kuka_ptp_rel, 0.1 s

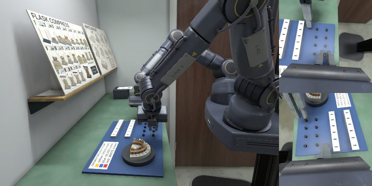R joints -16 61 5 81 19 38 88, 508 103 23, -6 58 -81, 99 10 0, 0. L joints 33 31 20 111 0 40 80, 422 212 47, 5 -50 -87, -99 -11 0, 13. Torso joints 474. Camera 325 804 368, 24 -93 -27, -97 -23 -5

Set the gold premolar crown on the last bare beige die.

R: GRIP(0.3)
L: PTP_REL {A1 0.09, A2 -0.10, A3 0.02, A4 0.06, A5 0.04, A6 0.05, A7 -0.09}
